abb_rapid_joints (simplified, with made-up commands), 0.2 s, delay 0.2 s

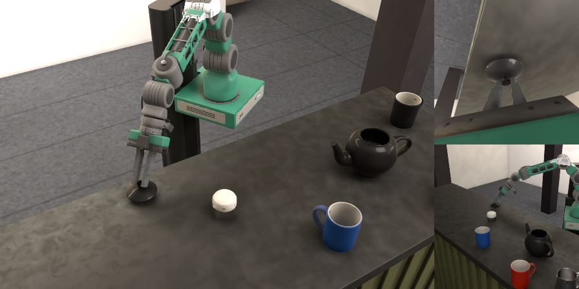R joints 81 17 17 81 0 25 0, 161 -673 1032, 10 -63 -77, 99 14 0, 20. Torso joints 513. Camera 809 -1348 1899, -39 68 -63, 87 49 -1
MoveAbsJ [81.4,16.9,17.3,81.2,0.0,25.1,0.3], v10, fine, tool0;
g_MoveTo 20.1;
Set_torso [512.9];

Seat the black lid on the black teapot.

MoveAbsJ [77.8,9.9,15.5,84.4,-2.5,30.6,-1.6], v300, fine, tool0;
g_MoveTo 0.0;
